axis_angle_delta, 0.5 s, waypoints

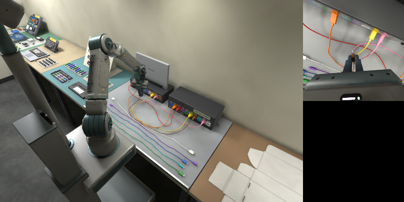R 534 171 89, 0 -1 -100, 42 -91 0, 9. Base. Camera -180 -532 890, 58 49 -66, 64 -77 -1

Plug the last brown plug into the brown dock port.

position: 3.8 -9.0 -1.2; rotation: 0.01 0.01 -1.00 21.2; gripper: 0.0
base: 0.0 0.0 0.0
